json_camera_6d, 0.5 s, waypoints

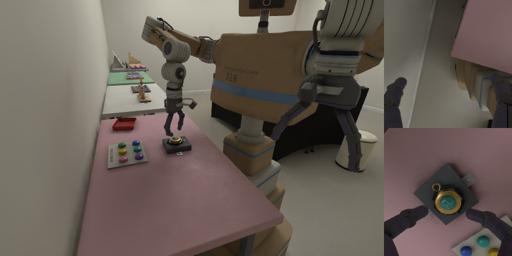R -67 19 767, -1 91 41, -38 37 -85, 53, tips 0 -37 136, 0 33 133. L 240 40 389, -1 91 41, -63 -32 71, 126, tips 0 75 146, 0 -74 147. Base. Camera 397, 1 -91 -41
{"right": {"position": [-0.067, 0.019, 0.767], "rotation": [0.925, 0.165, -0.343, -0.380, 0.374, -0.846], "gripper": 0.053, "thumb": [0.000, -0.037, 0.136], "index": [0.000, 0.033, 0.133]}, "left": {"position": [0.240, 0.040, 0.389], "rotation": [-0.777, 0.250, -0.578, -0.629, -0.324, 0.706], "gripper": 0.126, "thumb": [0.000, 0.075, 0.146], "index": [0.000, -0.074, 0.147]}, "base": [0.000, 0.000, 0.000]}

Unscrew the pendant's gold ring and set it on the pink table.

{"right": {"position": [-0.067, 0.031, 0.772], "rotation": [0.926, 0.164, -0.341, -0.379, 0.375, -0.846], "gripper": 0.052, "thumb": [0.000, -0.034, 0.133], "index": [0.000, 0.034, 0.133]}, "left": {"position": [0.240, 0.040, 0.389], "rotation": [-0.777, 0.249, -0.578, -0.629, -0.323, 0.707], "gripper": 0.126, "thumb": [0.000, 0.075, 0.146], "index": [0.000, -0.074, 0.147]}, "base": [0.000, 0.000, 0.000]}
